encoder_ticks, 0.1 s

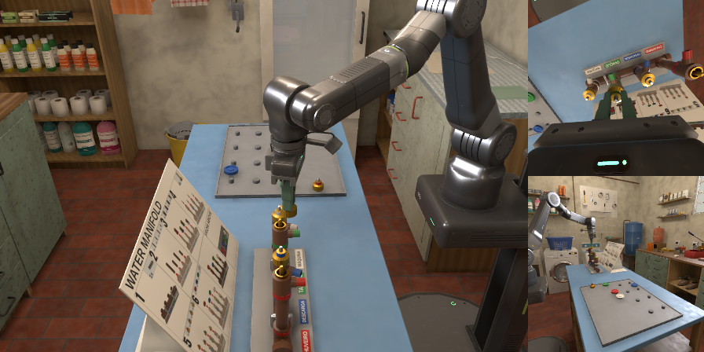R joints -36 41 61 0 78 -131, 575 294 249, 0 0 -100, 23 97 0, 17. Torso joints 496. Base. Camera 602 1077 791, 2 -85 -52, -100 -1 -3
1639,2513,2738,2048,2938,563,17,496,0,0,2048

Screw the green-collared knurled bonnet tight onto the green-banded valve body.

1641,2512,2741,2048,2937,561,0,496,0,0,2048
